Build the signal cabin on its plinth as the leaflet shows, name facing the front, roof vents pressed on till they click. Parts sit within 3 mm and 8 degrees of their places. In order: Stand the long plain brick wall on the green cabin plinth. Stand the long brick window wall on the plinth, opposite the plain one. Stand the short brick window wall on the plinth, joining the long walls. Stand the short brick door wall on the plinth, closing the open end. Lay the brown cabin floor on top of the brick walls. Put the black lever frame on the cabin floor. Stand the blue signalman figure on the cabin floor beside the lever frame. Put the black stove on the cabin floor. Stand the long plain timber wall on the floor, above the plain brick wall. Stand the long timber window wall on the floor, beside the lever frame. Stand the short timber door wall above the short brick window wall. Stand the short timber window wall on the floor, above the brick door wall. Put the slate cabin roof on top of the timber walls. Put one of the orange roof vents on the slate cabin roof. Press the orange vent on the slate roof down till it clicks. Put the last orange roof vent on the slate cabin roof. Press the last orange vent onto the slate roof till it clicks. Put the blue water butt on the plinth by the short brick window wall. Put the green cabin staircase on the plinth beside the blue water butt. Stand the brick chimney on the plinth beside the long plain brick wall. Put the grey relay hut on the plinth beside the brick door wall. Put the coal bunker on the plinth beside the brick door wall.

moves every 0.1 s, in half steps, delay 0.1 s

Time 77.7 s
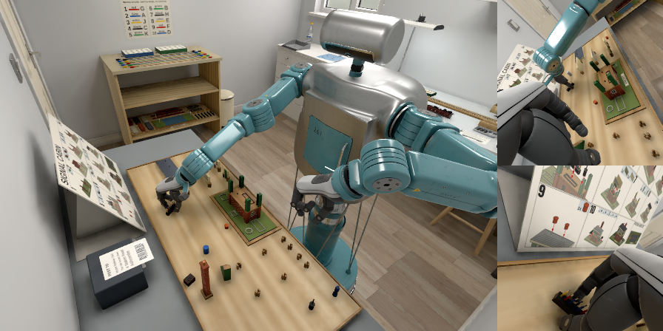C536 R444667412500600500406500535011t515528625i516565626m506543574e513604460 L540616360500600500581500441011t515472625i516435626m506456575e626584346

Rt500506500i500494500e502500502
hold
Rt500506500i500493500
Rt500505500i501493500
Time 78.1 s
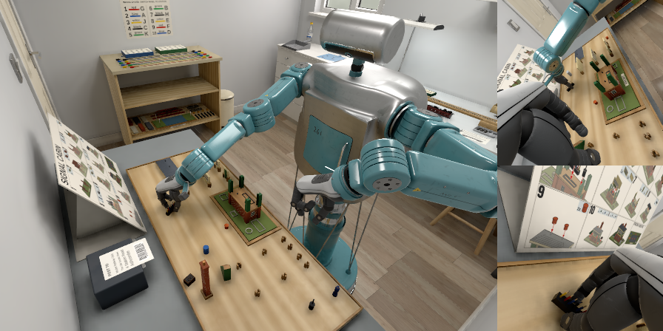C536 R444667412500600500406500535004t515533625i516560626m506543574e513605460 L540616360500600500581501441011t515472625i516435626m506456575e626584346

Rt500505500i501493500
Rt500503500
Rt500505498i501494497
Rt501509496i502490495m500500497
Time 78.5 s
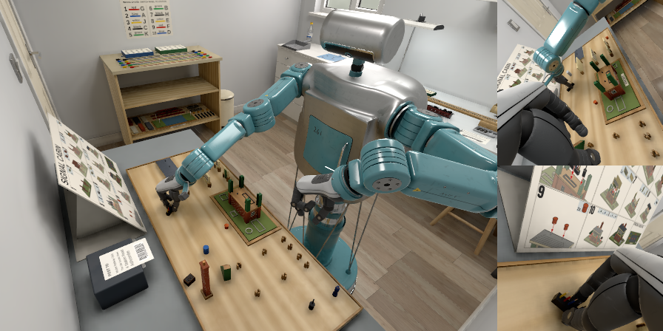C536 R444666412500600500406500535000t515535625i516557627m506543574e513604460 L540616360500600500581501441011t515472625i516435626m506456575e626584346

Rt501513495i502487494
Ri502488496m500500497
Rm500500497
Ri502488496m500500497
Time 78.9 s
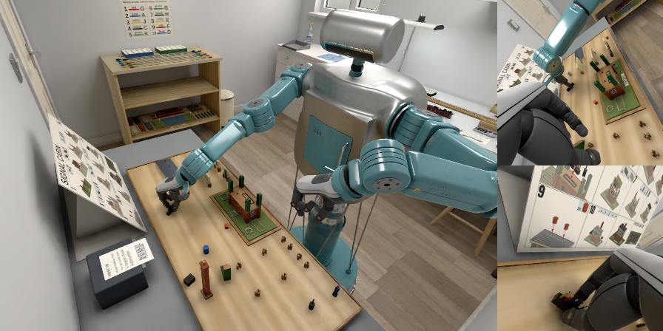C536 R444667412500600500406500535000t515536624i516556626m506543571e513605460 L540616360500600500581501441011t515472625i516435626m506456575e626584346

Rm500500497
hold
Rm500500497
hold
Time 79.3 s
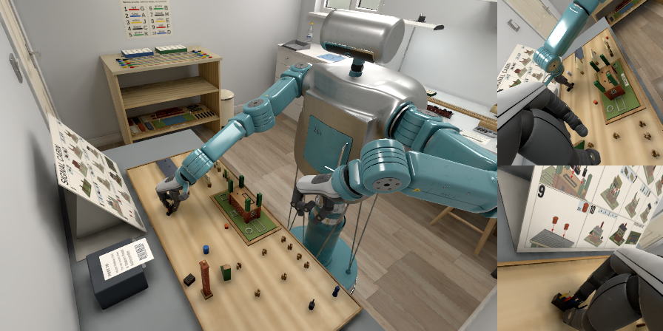C536 R444667412500600500406500535000t515536624i516556626m507544567e513605460 L540616360500600500581501441011t515472625i516435626m506456575e626584346

hold
R500486494498498500500t502512496m500501497e462506530
R504470494500496500500e439504551
R512462495500492500500
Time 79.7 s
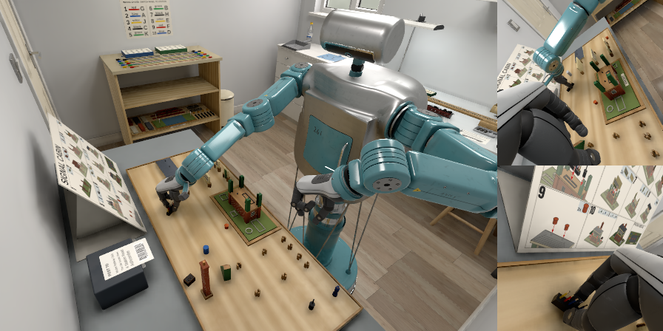C536 R444665411500600500406500534000t515536624i516556626m507544564e507605465 L540616360500600500581501441011t515472625i516435626m506456575e626584346

R535458484500484498500
R555458473500476498500e460488538
R570468469500468500500e466486532
R578476470500464500500e477494527
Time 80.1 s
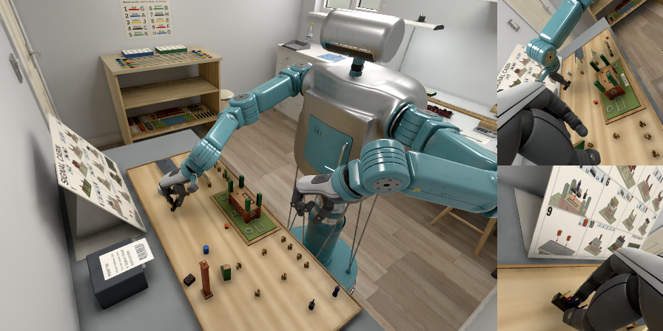C536 R453656408499600500402500522000t515536624i516556626m507545563e498603474 L540616360500600500581501441011t515472625i516435626m506456575e626584346

R588480470500462498500
R595480475500462498500
R597480485500462498500
R596480499500460498500
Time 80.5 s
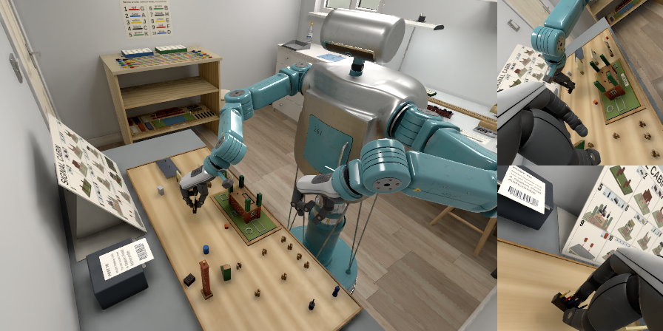C536 R471652402499600500400499495000t515536624i516556626m507545563e495604478 L540616360500600500581501441011t515472625i516435626m506456575e626584346

R593480513502460498500e479496529
R593480525502462498500e478494531
R588482534500462498500e478496533
R582486540500462498500e480500535
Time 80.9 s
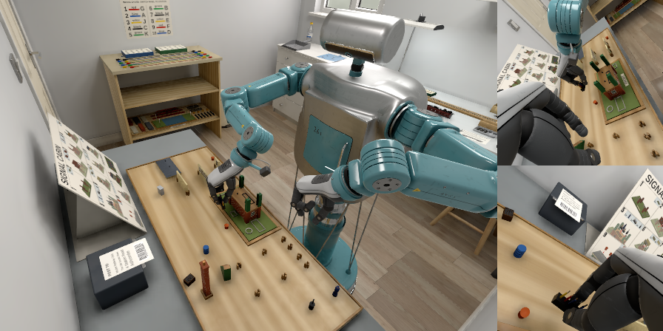C536 R491648405499600500406499467000t515536624i516556626m507545563e490603485 L540616360500600501581501441011t515472625i516435626m506456575e626584346

R570494538502466498500e485502529
R555504531502472498500
R539518522502482498500t503511496
R525522513500490500500
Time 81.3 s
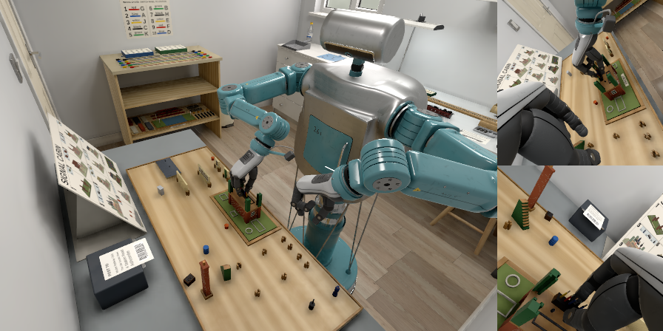C536 R504647413500600500415500447000t515536624i516556626m507545563e488605490 L540616360500600500581501441011t515472625i516435626m506456575e626584346

R512514505
hold
R500502500502500498500
hold
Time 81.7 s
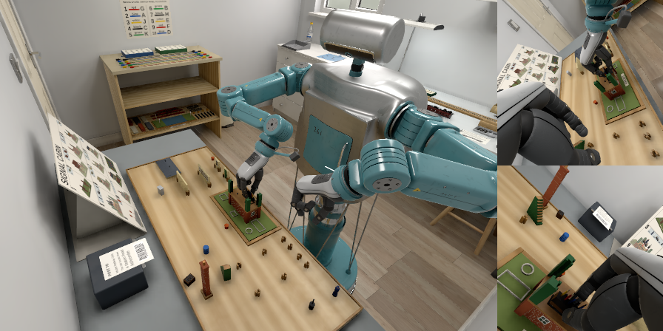C536 R507650414500600500417500444000t517536624i516556626m507545563e488606490 L540616360500600500581501441011t515472625i516435626m506456575e626584346

R500500500
hold
R500500500498498504500
R498502500496498508500
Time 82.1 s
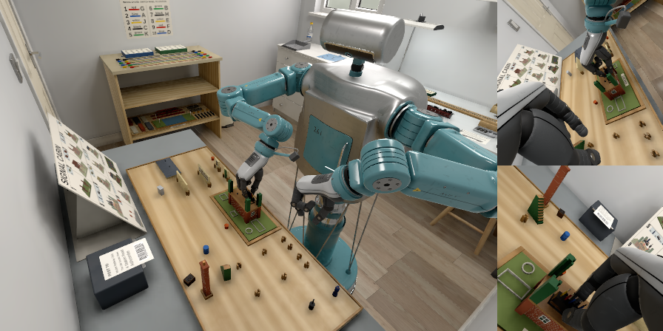C536 R507650414499600500417499444000t517536624i516556626m507545563e488606490 L540616360500600500581501441011t515472625i516435626m506456575e626584346

R498504502496496510500
R500506502496496510500
R500508502496496508500
R500510500
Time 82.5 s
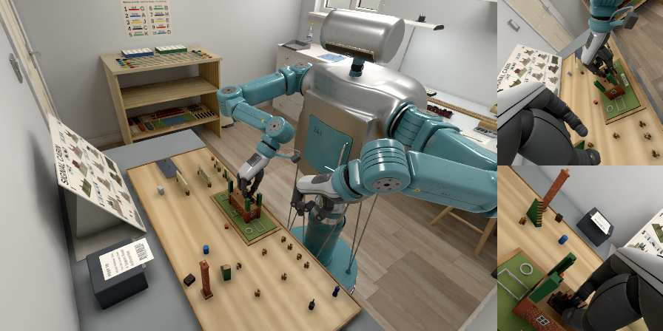C536 R506651414493600496419492442000t517536624i516556626m507545563e488607491 L540616360500600500581501441011t515472625i516435626m506456575e626584346

R498508500
R500504500
hold
hold
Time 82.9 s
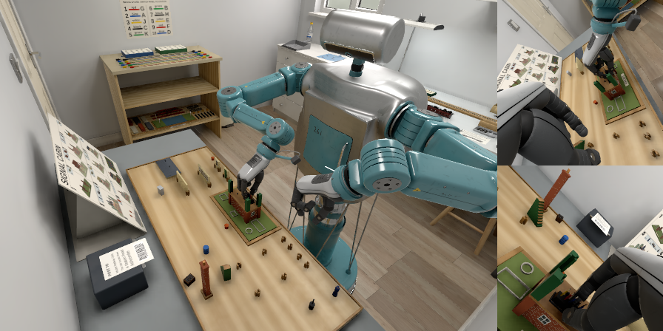C536 R506652414492600496419492442000t517536624i516556626m507545563e488607491 L540616360500600500581501441011t515472625i516435626m506456575e626584346

Rt501509498i502489496
Rt500504499i500495498
Rt500499500i500501500
hold
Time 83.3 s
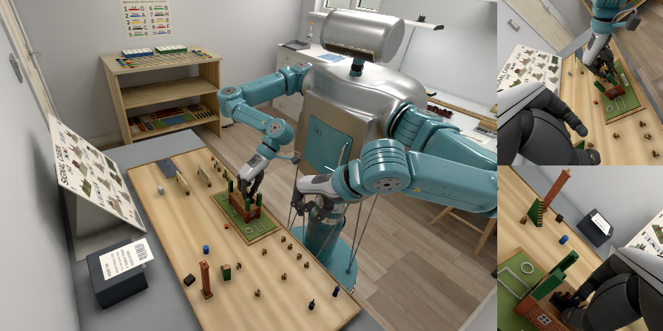C536 R506652414493600496419492442000t516536624i516557626m507545563e488607491 L540616360500600500581501441011t515472625i516435626m506456575e626584346

Rt500498500i500501500
Rt500497500i500502500
Rt500495500i499504499
Rt500494500
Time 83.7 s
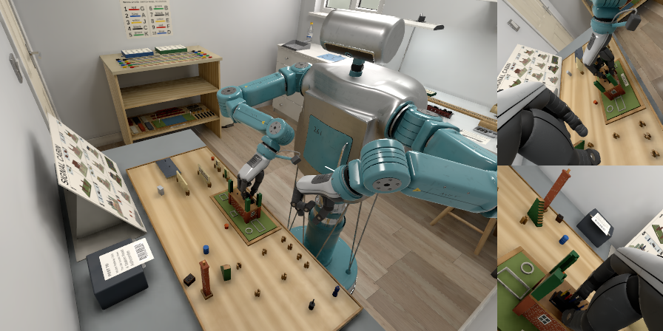C536 R506652414493600496419492442003t516534624i516559626m507545563e488607491 L540616360500600500581501441011t515472625i516435626m506456575e626584346

hold
Rt500495500
Rt500499500i500502500m500500502
R500488500t500502500m500497504
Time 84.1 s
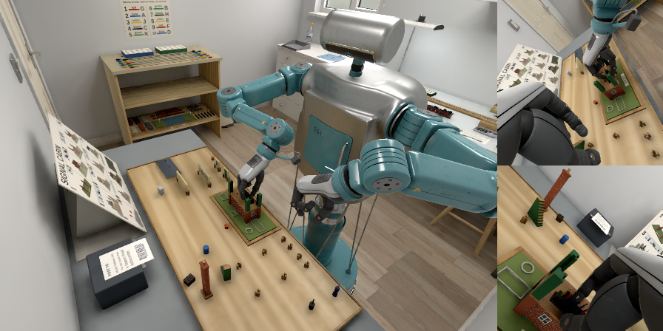C536 R506652414493600496419492442010t516528623i515562625m507545563e488607491 L540616360500600500581501441011t515472625i516435626m506456575e626584346

R500474500t499503501i500501500m500499507
R498466500t499502501m500500504
R500468500m500500503
R500478500m500500502e498482498
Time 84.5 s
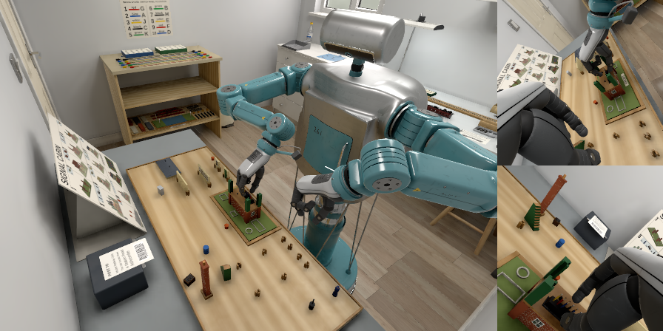C536 R506646414492600496419492442007t516531624i516563625m507543569e487605491 L540616360500600500581501441011t515472625i516435626m506456575e626584346

hold
Rm500500502
Rm500500502
Rm500500502
R498492502m499500502 L504506496
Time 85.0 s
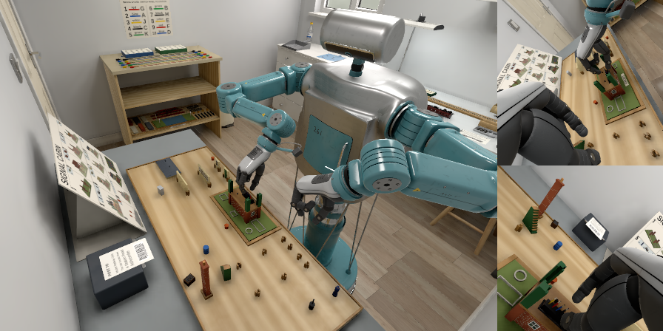C536 R506645414492600496419492442007t516531625i516563625m507543572e487603491 L540616360500600500581501441011t515472625i516435626m506456575e626584346

R494476506500496500500m499501502 L511516489500498500500
R487462517500492500500 L521532481500496500500
R476456533502488500500 L533550472500492500500
R470458543502482498500 L542562464500490500500
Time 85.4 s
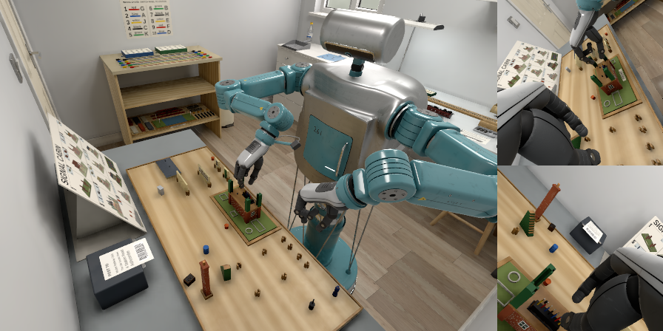C536 R503638418493600496422492437007t516531625i516563625m506543574e485600496 L544623356500600500582500443011t515472625i516435626m506456575e631587346

R472468539500474498500 L544568458498490500500
R474480535502466498500 L544572456498490500500
R474484535502464498500 L546574456500488500500
R470482543502464498500e488486586 L546572458500486500500
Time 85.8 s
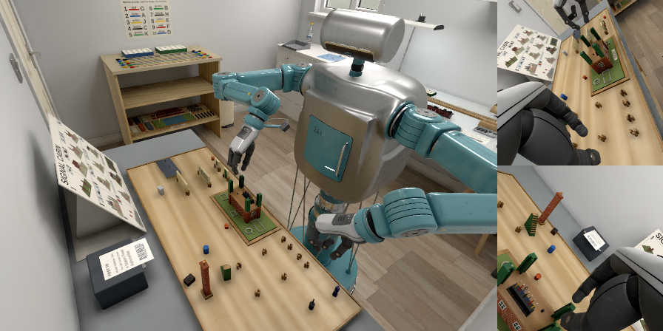C536 R498633426495600496438493422007t516531625i516563625m506544574e481597511 L553638347500600500587500450011t515472625i516435626m506456575e642591348

R463480552502464498500e493484596 L542568462500488500500
R457476558502464498500 L534562468500492500500
R455476560502464496500 L523548479
R455476560502464496500 L513532489
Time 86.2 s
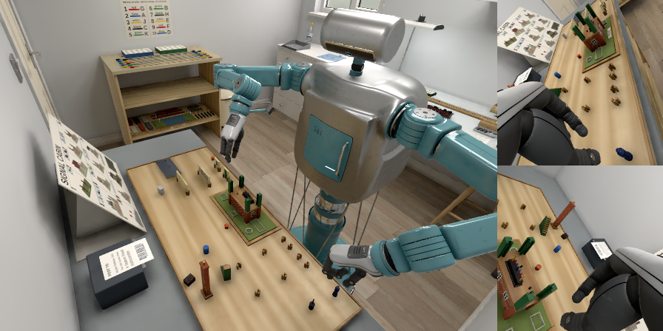C536 R490628437497600496461495408007t516531625i516563625m506544574e480595531 L560650341499600500590501455011t515472625i516435626m506456575e647594350

R455476560502464498500 L504516494
R455476560502464500500
R455476558504464500500 L500500502
R457478558504464498500
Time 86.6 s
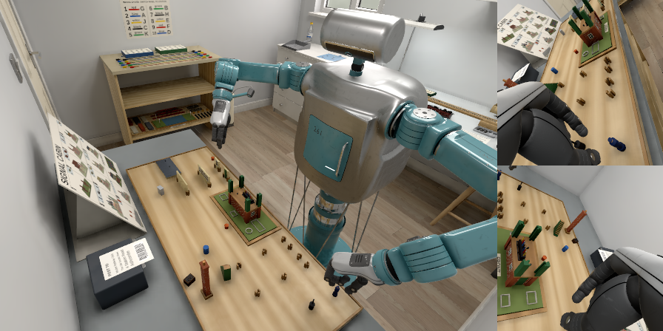C536 R480623450499600497485497401007t516531625i516563625m506544574e483593545 L561652340499600500589501455011t515472625i516435626m506456575e647594350

R457478560504462498500
R457478560504462500500
R459478556504464500500
R463480550502470500500
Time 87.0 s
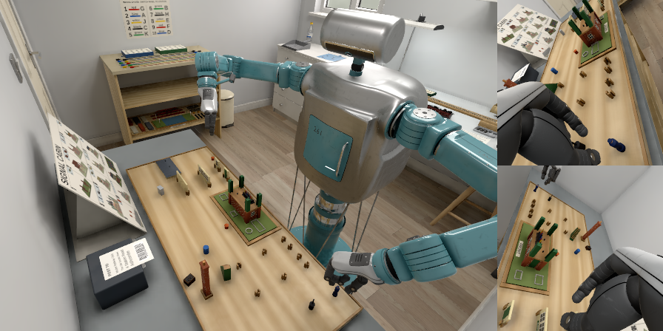C536 R471618462500600499512499401007t516531625i516563625m506544574e486593551 L561652340499600500589501455011t515472625i516435626m506456575e647594350

R472486537502478500500
R483492523502484500500
R492496510
hold
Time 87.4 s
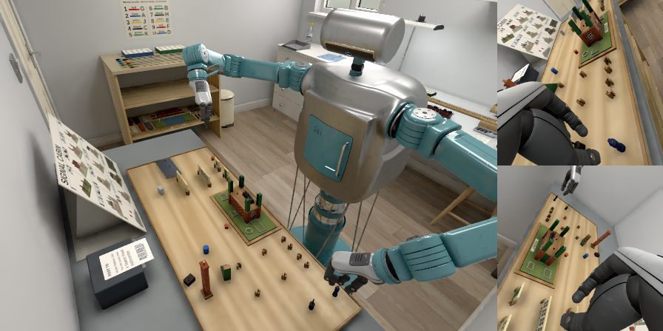C536 R467616468500600499524499403007t516531625i516563625m506544574e486593551 L561652340499600500589501455011t515472625i516435626m506456575e647594350

R500500500
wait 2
L504510506
L507520514
L509532518
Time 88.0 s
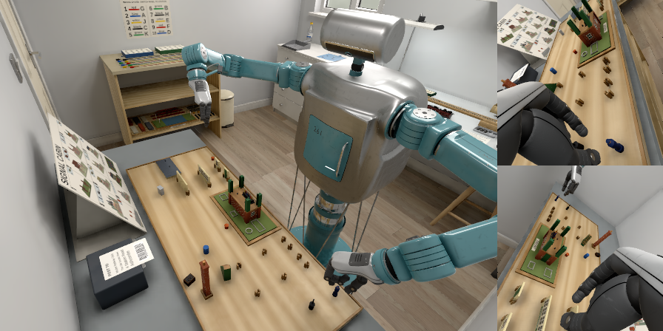C536 R467616468500600500524500403007t516531625i516563625m506544574e486593551 L562654342500600500589500455011t515472625i516435626m506456575e648594351

L507540516
L505540510
L502534506
L500520502
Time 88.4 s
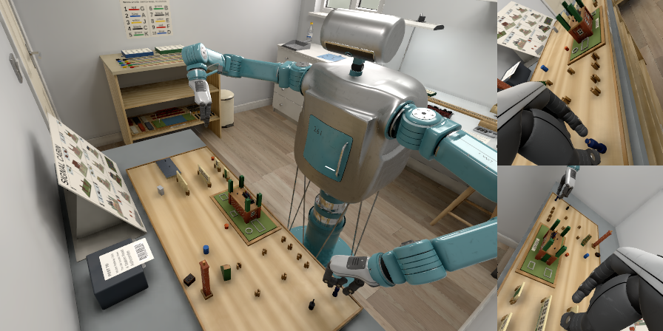C536 R467616468500600500524500403007t516531625i516563625m506544574e486593551 L563662344500600500590500455011t515472625i516435626m506456575e649595351

L500508500
hold
Lt500497500i500502500
Lt500494500i500505500
Lt500494500i500506500
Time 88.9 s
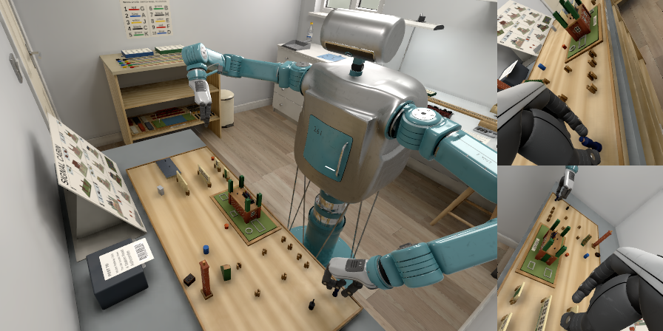C536 R467616468500600500524500403007t516531625i516563625m506544574e486593551 L563663344499600500589500455009t515470625i516436626m506456575e648596351

Lt500494500i500506500
Lt500495500i501506500
Lt500495500i501506500
Lt500497499i500504499
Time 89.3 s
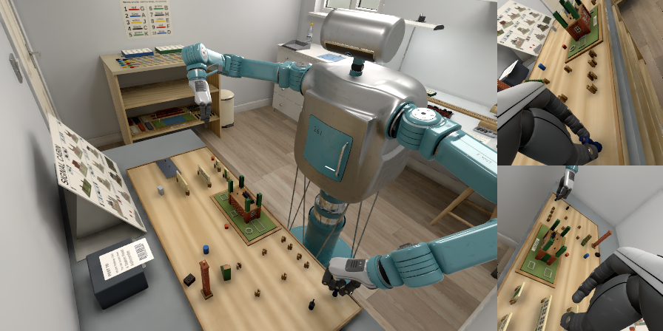C536 R467616468500600500524500403007t516531625i516563625m506544574e486593551 L563663344499600500589501455000t515465625i516442626m506456575e648596351

Lt501493497i501507497m500500498
Lt501489496i502511496m500500497
Lt501489496i502510496m500500497
Lt501489496i502511496m500500497
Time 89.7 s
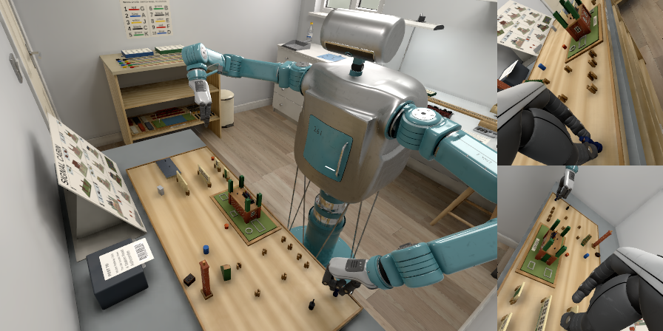C536 R467616468500600500524500403007t516531625i516563625m506544574e486593551 L563663344499600500589500455000t515464624i516443626m506456572e648596351

Lm500500497
Lt501492498i501508498m500500497
Lt500495499i500505498m500500497
L498494502m500500497
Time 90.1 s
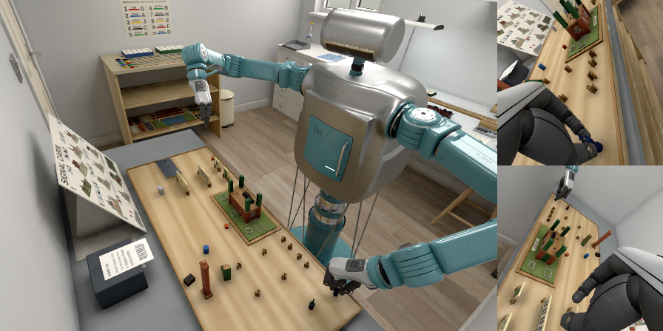C536 R467616468500600500524500403007t516531625i516563625m506544574e486593551 L563663344499600500589500455000t515464624i516443626m506456569e648596351

L492476510
L479460523
L458454548500504498500
L439454567500508498500e459494486
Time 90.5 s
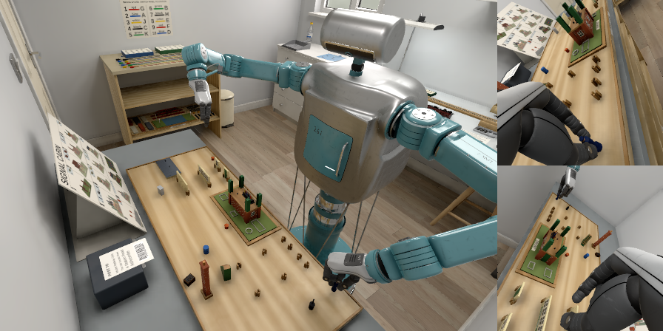C536 R467616468500600500524500403007t516531625i516563625m506544574e486593551 L560657348500600500589500455000t515464624i516443625m506456566e647595350

L430458577500510500500e447492483
L430462579500510500500e437488483
Re500494502 L430464579500510500500
L428462579500510500500
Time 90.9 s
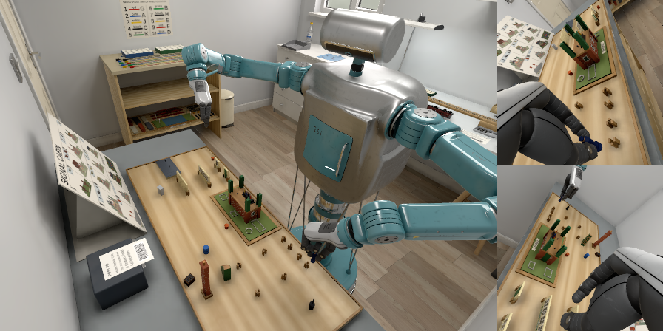C536 R467616468500600500524500403007t516531625i516563625m506544574e486593551 L545649363500600500586500449000t515464624i516443625m506456566e633593347

L428462581502510502500
L428464581502510502500
L428464579500508500500
L428462579500508500500
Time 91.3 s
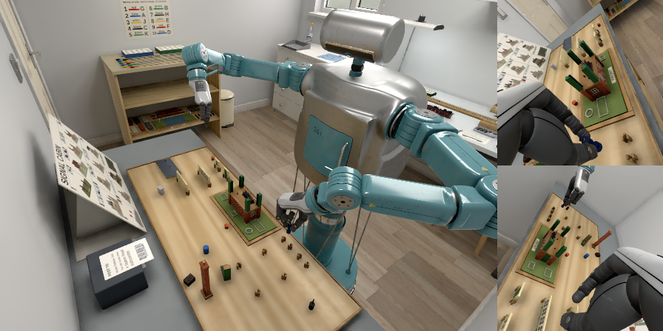C536 R467616468500600500524500403007t516531625i516563625m506544574e486592552 L530641380500600500582500443000t515464624i516443625m506456566e615590346

L430462579500510502500
L430468581500510502500e409476524
L428476581500512502500
L430496577500512500500t502494499i501505499
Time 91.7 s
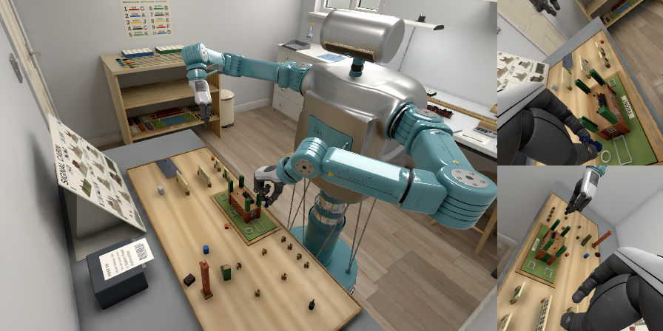C536 R467616468500600500524500403007t516531625i516563625m506544574e486591552 L515634397500600500578500438000t515464624i516443625m506456566e595586351

L443536563t502493498i501506498
L460560544t502492498i501507498
L481560521t501491497i501509497m500499498
L494544508t501490497i501510497e494516504
